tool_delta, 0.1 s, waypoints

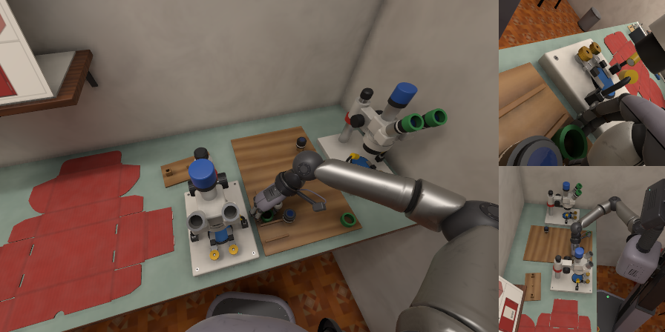R 47 564 240, 0 100 0, -94 0 -33, 33, tips 13 14 105, 20 60 106, 6 60 105, -9 34 55. Base. Camera 588, 0 81 59, 100 0 0

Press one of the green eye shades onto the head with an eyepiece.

R500500500500500500482t502522494i499489497m499491497r500500497 B500500500
